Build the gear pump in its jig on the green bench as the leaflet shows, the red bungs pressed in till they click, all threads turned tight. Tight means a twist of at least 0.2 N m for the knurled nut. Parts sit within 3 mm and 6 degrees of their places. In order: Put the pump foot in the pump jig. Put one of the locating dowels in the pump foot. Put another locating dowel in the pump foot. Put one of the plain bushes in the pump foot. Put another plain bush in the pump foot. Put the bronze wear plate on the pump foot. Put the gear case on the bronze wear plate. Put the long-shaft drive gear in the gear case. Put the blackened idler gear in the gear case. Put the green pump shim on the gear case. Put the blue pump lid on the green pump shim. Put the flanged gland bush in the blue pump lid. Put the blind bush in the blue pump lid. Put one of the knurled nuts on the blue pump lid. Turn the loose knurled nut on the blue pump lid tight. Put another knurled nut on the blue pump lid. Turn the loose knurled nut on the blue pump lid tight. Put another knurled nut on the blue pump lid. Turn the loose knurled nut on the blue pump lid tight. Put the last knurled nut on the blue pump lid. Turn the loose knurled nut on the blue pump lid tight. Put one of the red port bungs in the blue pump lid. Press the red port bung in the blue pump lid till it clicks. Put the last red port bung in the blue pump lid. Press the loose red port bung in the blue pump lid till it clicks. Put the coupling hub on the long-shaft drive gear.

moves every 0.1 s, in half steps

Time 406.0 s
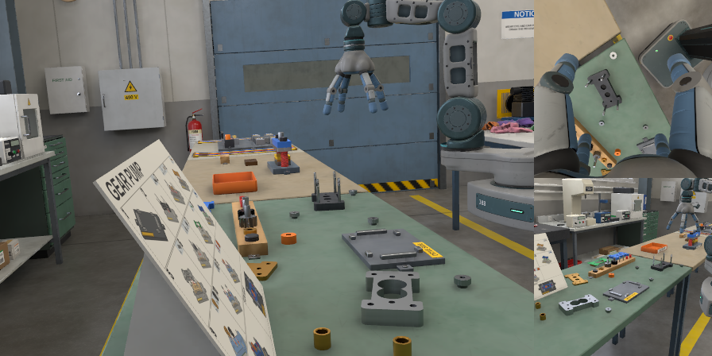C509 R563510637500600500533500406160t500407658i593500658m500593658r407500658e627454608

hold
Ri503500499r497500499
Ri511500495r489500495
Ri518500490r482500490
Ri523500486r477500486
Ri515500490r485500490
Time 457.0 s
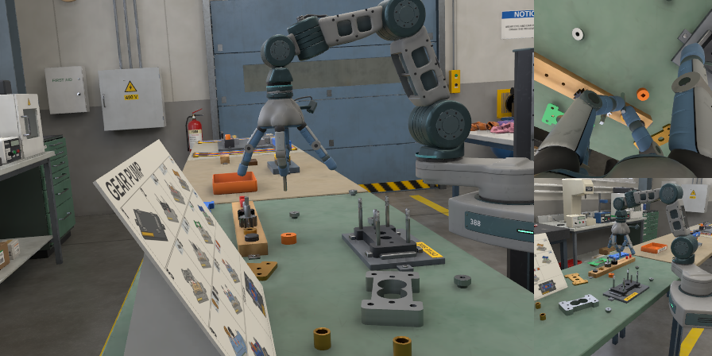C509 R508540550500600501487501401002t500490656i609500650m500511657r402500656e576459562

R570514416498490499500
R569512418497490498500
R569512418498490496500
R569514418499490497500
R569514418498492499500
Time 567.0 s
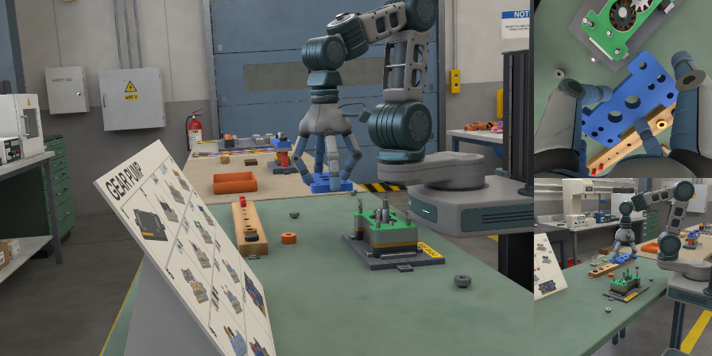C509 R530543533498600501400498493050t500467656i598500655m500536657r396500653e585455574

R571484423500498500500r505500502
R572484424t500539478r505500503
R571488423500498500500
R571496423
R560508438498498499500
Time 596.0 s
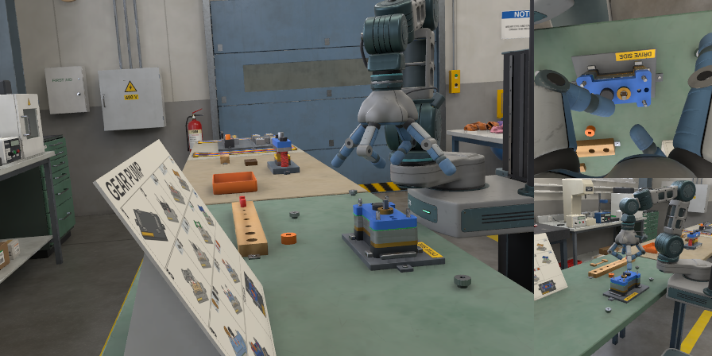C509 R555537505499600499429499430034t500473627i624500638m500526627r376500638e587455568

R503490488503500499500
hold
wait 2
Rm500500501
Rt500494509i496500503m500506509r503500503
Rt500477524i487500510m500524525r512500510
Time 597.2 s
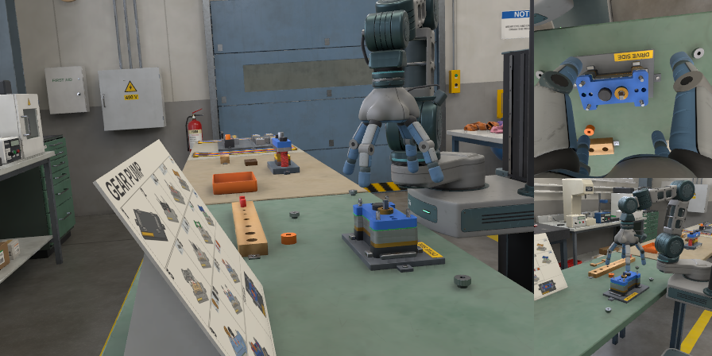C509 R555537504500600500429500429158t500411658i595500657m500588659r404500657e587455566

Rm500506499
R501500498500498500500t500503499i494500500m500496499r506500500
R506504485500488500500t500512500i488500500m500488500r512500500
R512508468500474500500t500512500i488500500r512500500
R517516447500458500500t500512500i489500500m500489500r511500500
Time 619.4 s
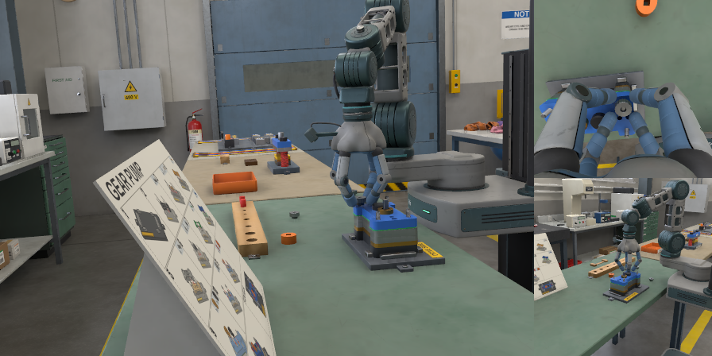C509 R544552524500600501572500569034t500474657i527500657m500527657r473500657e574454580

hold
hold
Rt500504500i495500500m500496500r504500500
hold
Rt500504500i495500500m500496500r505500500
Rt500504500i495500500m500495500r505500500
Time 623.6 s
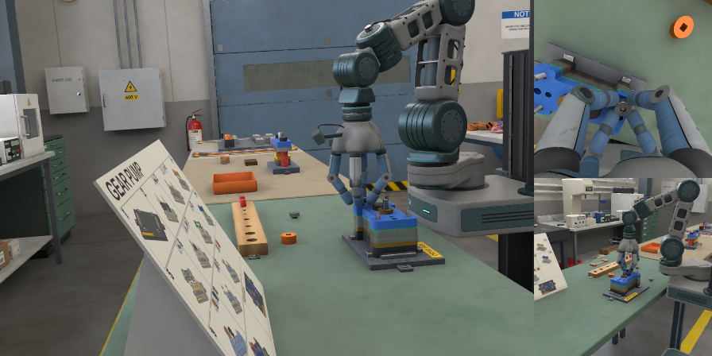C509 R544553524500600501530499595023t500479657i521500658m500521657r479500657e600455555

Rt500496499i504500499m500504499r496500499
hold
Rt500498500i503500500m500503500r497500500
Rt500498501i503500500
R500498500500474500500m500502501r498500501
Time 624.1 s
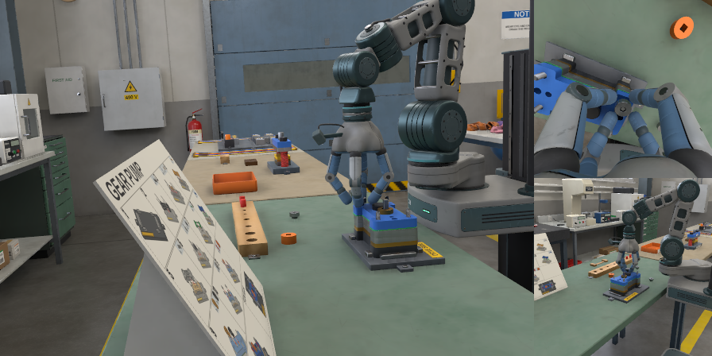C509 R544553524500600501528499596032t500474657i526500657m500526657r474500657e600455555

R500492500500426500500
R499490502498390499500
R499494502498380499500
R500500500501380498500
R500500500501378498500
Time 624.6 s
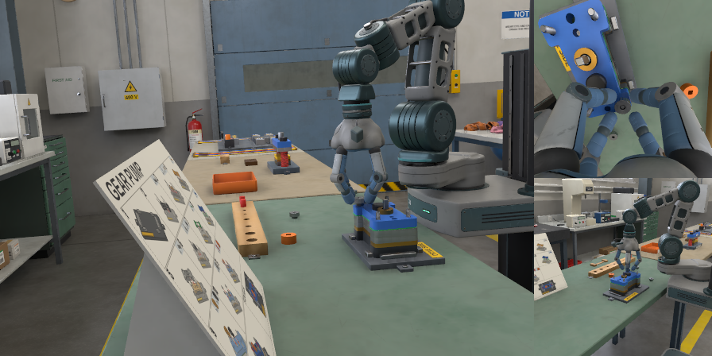C509 R544551524500600500444500583034t500474657i527500657m500527658r473500658e597455562

R500500500500378500500
R499500502500378500500
R500500500500378500500
R500500500499380497500
R500500500499380497500
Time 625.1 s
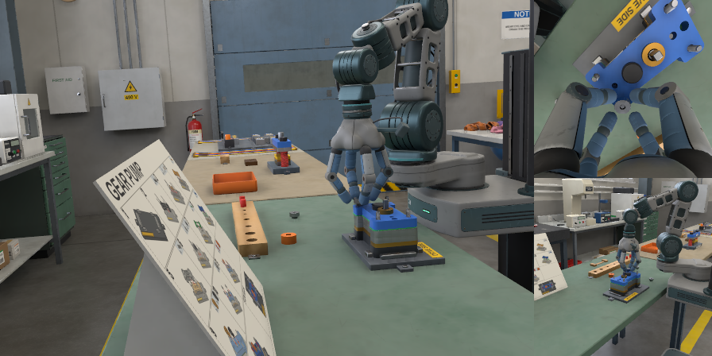C509 R544551524500600500401500485034t500474657i527500657m500527658r473500658e591455569

R500500500500378500500
R500500500500378500500
R500500500500380500500
R500500500501380498500
R500500500501378498500
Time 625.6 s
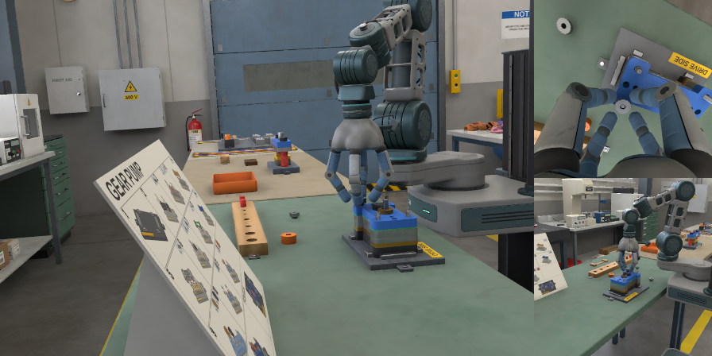C509 R544551524500600501480501402034t500474657i527500657m500527658r473500658e584455575

R500500500500378500500
R500500500500380500500
R502500501500380500500
R500500500500378500500
R500498500500378500500
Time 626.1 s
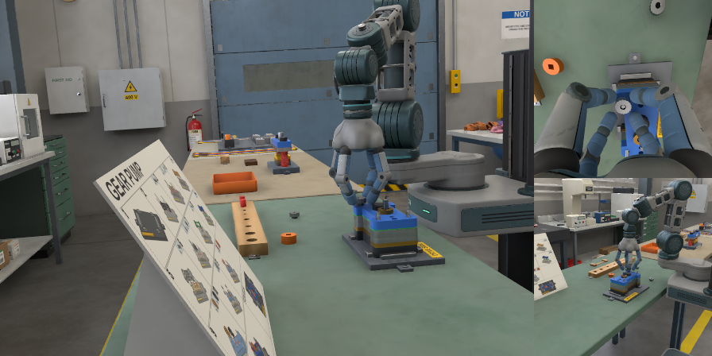C509 R544551524500600500572501431034t500474657i527500657m500527658r473500658e579454578

R500500500501378498500
R500500500501378498500
R500500500498380499500
R499502502498380499500
R500506500500378500500
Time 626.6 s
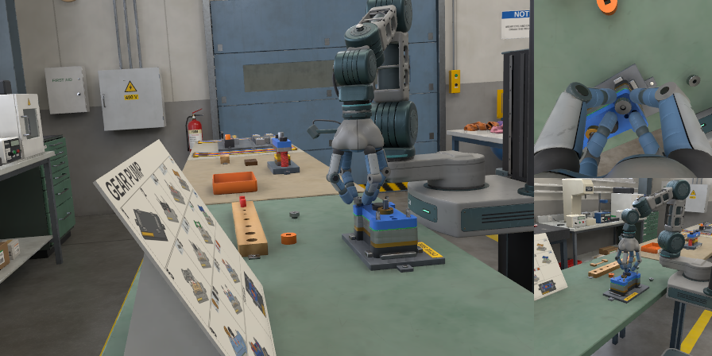C509 R544552524500600500590500544034t500474657i527500657m500527658r473500658e575454580

R500508500500404500500
R500504500500452500500
hold
hold
Rt500504501i496500501m500495500r505500500
hold
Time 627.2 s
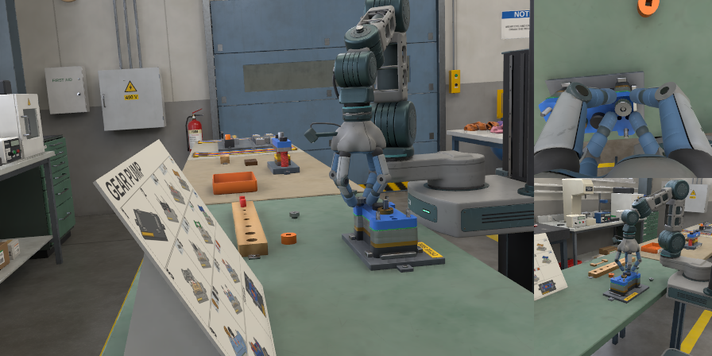C509 R544553524500600500571500571034t500474657i527500657m500527658r473500658e574454580

Rt500504500i496500500m500495500r505500500
Rt500506500i494500500m500495500r505500500
Rt500506500i494500500m500495500r505500500
Rt500505500m500499500r503500500
Rt500503498i497500498m500496498r504500498
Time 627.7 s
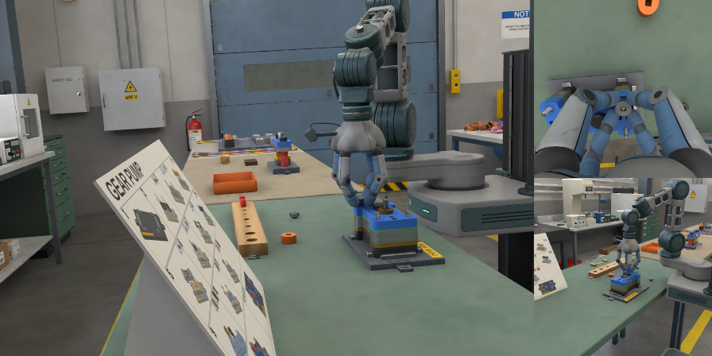C509 R544552524500600500571500570022t500480659i521500659m500522658r479500658e574454580

Rt500506496i491500495m500490495r510500495
Rt500510494i486500492m500484492r515500492
Rt500511495i485500492m500483492r516500492
R500500500500508500500
R500500500500550500500
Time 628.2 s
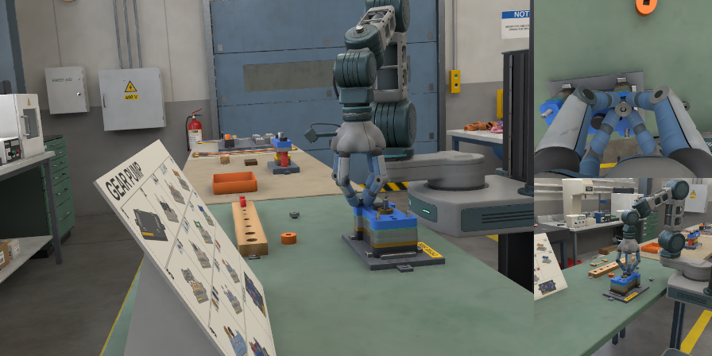C509 R544553524500600500575500566020t500481657i519500657m500520657r481500657e574454580

R500498500500594500500
R500500500499616502500
R500500500499622502500
R500498500500622500500
R500500500500622500500
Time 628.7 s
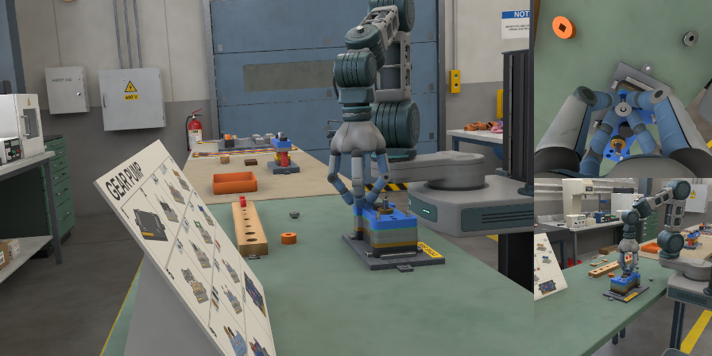C509 R544553524500600500594500466020t500481657i520500657m500520657r481500657e576454579

R500500500500622500500
R500498500500622500500
R500498500500622500500
R500500500500622500500
R500500500500622500500e524504482
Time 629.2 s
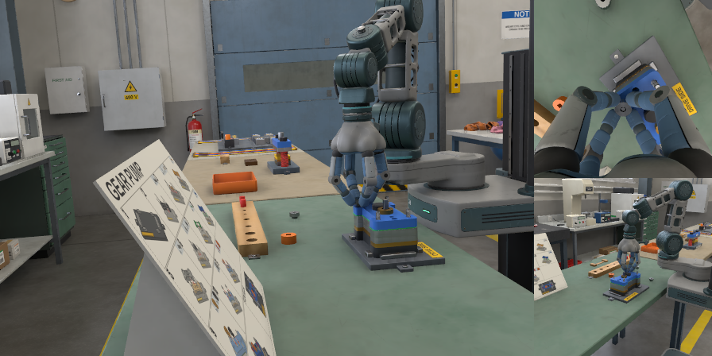C509 R544553524500600500511500401020t500481657i520500657m500520657r481500657e580454577

R498498499500622500500
R499498497502622501500
R498498499500620500500
R498498499500620500500
R498498499500622500500
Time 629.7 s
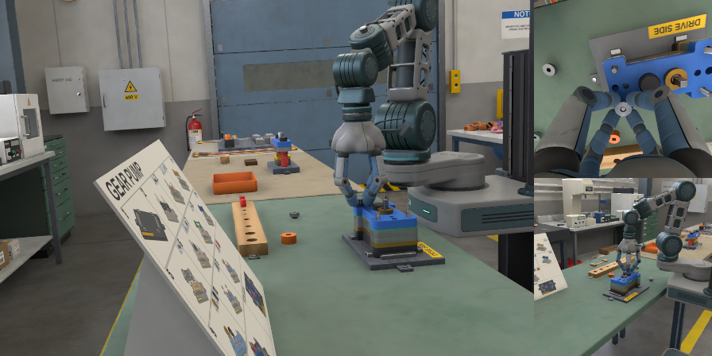C509 R544553524500600500416501446020t500481657i520500657m500520657r481500657e587455572

R498498499499622502500
R498498499499622502500
R498498499500622500500
R498498499500622500500
R498498499501622503500
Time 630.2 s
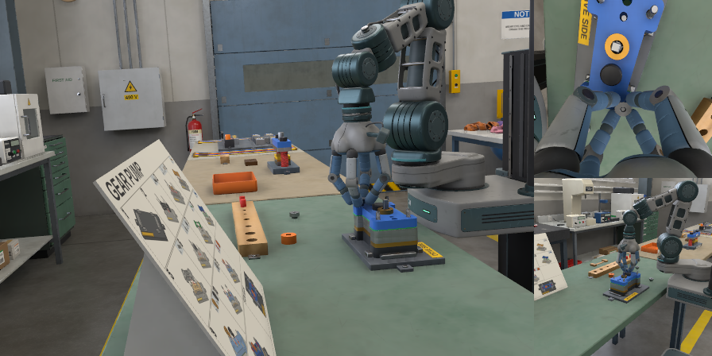C509 R544553524500600500415500552020t500481657i519500657m500520657r481500657e593455565

R500498500501622503500
R499498502500620500500
R499498502500620500500
R500498500500622500500
R500498500501614503500t500508496i489500495m500488494r512500494
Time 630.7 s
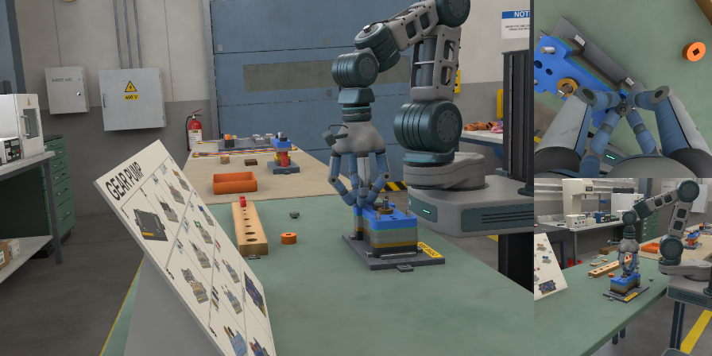C509 R544553524501600500509500600020t500481657i520500657m500520658r481500657e598455558

R499498502501572503500t500503499i496500498m500496498r504500498
Rt500499500i501500500m500501500r499500500
R499498502500504500500t500497500i503500500m500503500r497500500
Rt500495500i505500500m500505500r495500500
R500500500t500493500i507500500m500506500r494500500
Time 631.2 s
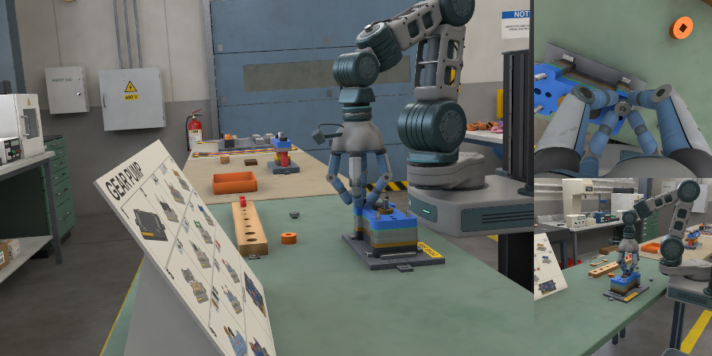C509 R544553524500600500530500595028t500477658i523500657m500524658r476500658e600455556

Ri504500500m500504500r495500500
Rt500497500r498500500
R500498500500492500500
R500494500500450500500
R500490500500406500500
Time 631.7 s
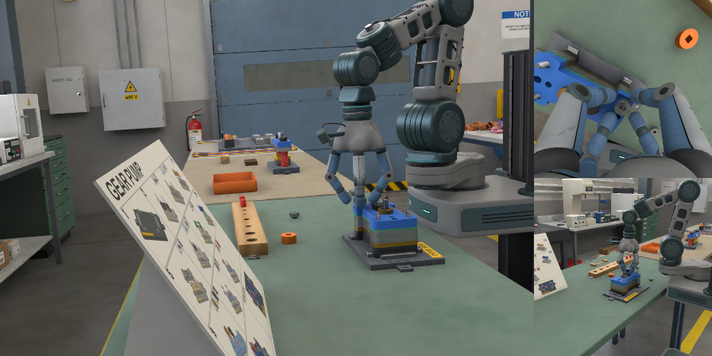C509 R544552524499600500506500600035t500472658i526500657m500527658r473500658e600455557

R500494500501382498500
R502498501501378498500
R500500500499378497500
R500500500498378499500
R500500500500380500500
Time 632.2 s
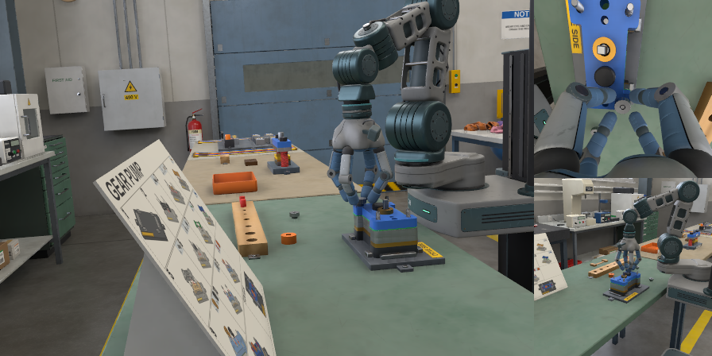C509 R544551524500600500413500550035t500472658i526500657m500527658r473500658e595456564

R500500500500380500500
R500500500501378498500
R499500502501378498500
R500500500500380500500
R500500500498380499500
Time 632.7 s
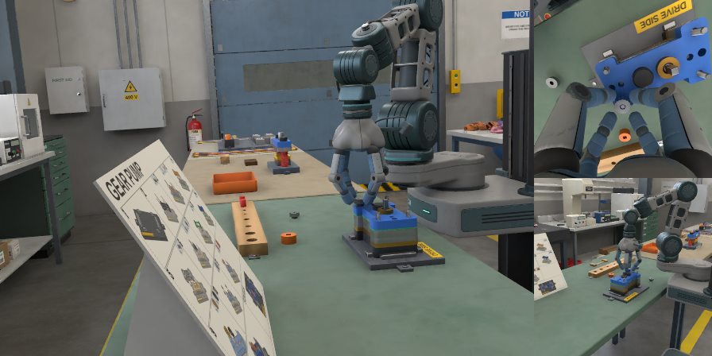C509 R544551524499600500411500454035t500472658i526500657m500527658r473500658e589455571

R500500500501378498500
R500500500501378498500
R500498500500380500500
R499500502500380500500
R499500502500378500500
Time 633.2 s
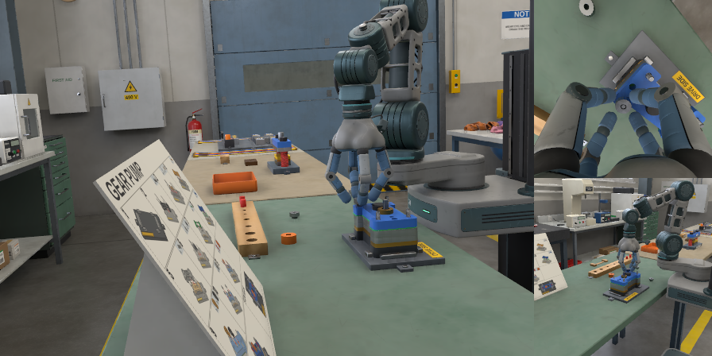C509 R544551524500600500513500401035t500472658i526500657m500527658r473500658e582455576

R500500500501378498500
R502500501501378498500
R500500500500378500500
R500500500498380499500
R500500500500380500500
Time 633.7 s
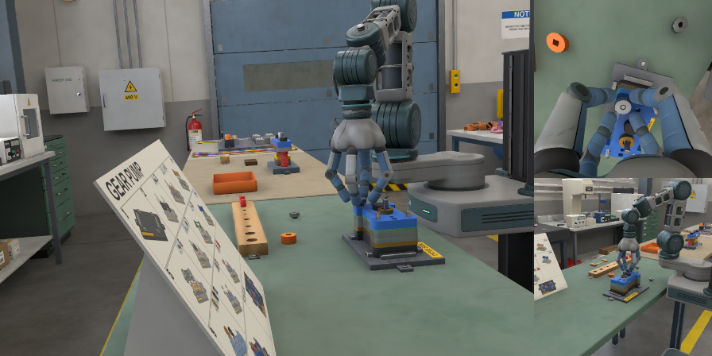C509 R544551524500600500595500468035t500472658i526500657m500527658r473500658e577454579

R500498500500378500500
R501500498500378500500
R500504500500378500500
R500508500500388500500
R500506500500428500500
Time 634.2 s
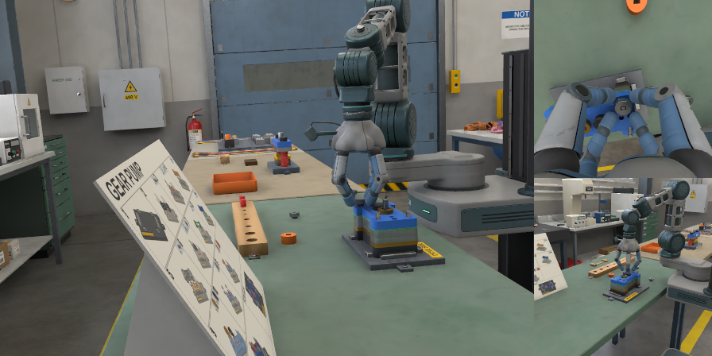C509 R544552524500600500575500566035t500472658i526500657m500527658r473500658e574454580

hold
R500500500500496500500
hold
Rt500506500i496500501m500494500r506500500
Ri496500501
Rt500506500i495500500m500494500r506500500
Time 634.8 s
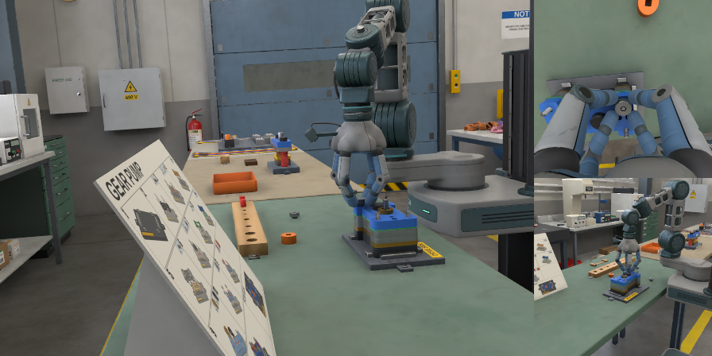C509 R544553524500600500571500570026t500478658i523500658m500522658r478500658e574454580

Rt500506500i494500500m500494500r506500500
Rt500506500i494500500m500499500r506500500
Rt500502499i498500499m500498499r502500499
Rt500516490i475500485m500474485r525500485
Rt500530478i456500464m500454464r544500464
R500500500500508500500t500539468i447500446m500445445r554500445
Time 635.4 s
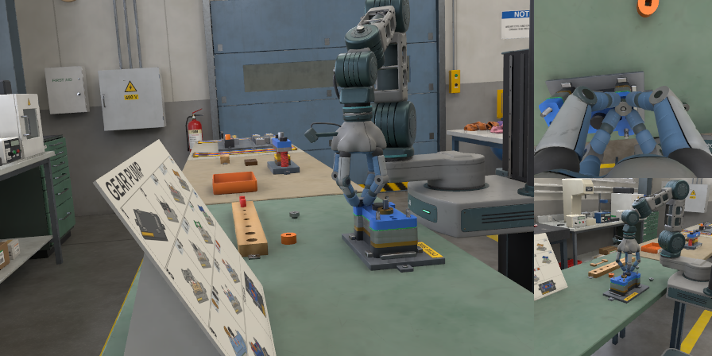C509 R544553524500600500571500570019t500481657i519500657m500520658r481500658e574454580

R500498500500548500500t500538470i448500447r553500446
R500498500500590500500t500537471i448500448m500447446r552500447
R500498500500612500500
R502498501499616502500
R502498501499618502500
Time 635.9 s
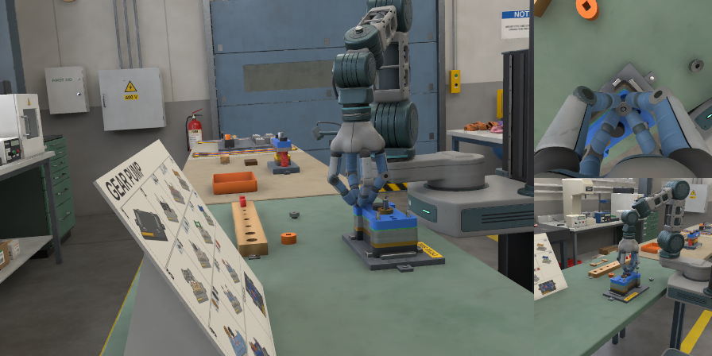C509 R544553524500600500600500502017t500483656i519500657m500519657r482500657e575454579

R500498500499618502500
R500498500500618500500
R500498500502618501500
R500498500502616501500
R501498498500616500500
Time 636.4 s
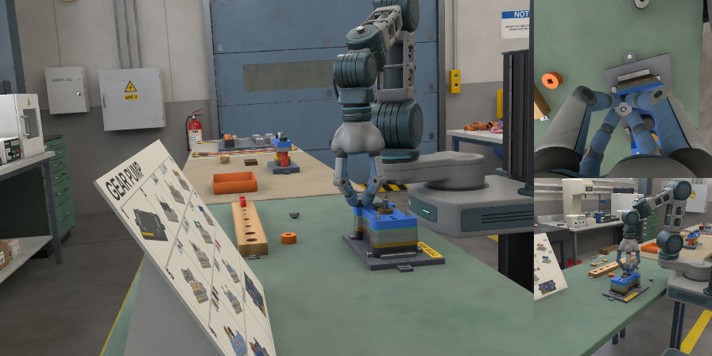C509 R544553524500600500549500413017t500483656i519500657m500519657r482500657e579454577

R501498498500618500500
R501498498502618501500e525504485
R501498498502616501500
R498498499499616502500
R498498499499616502500
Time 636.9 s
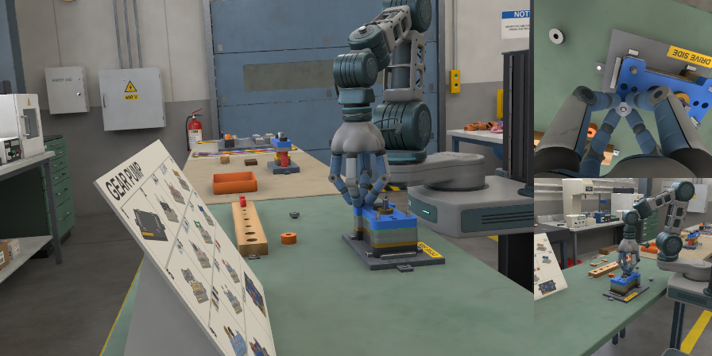C509 R544553524500600500457500410017t500482656i518500657m500519657r482500657e585455574

R498498499500614500500
R498498499500592500500
R498498499500568500500
R498498499500556500500
R498498499500554500500
